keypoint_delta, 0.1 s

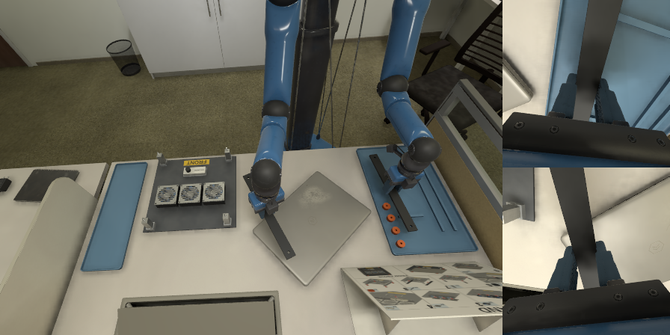R 7 732 327, 0 100 0, 91 0 42, 29. L 459 799 432, -1 100 0, 99 1 13, 29. Base. Camera 1598, -5 83 56, 100 6 0

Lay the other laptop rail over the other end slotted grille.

R500500500526500512473500488 L500500500471499496529499504 B500496495
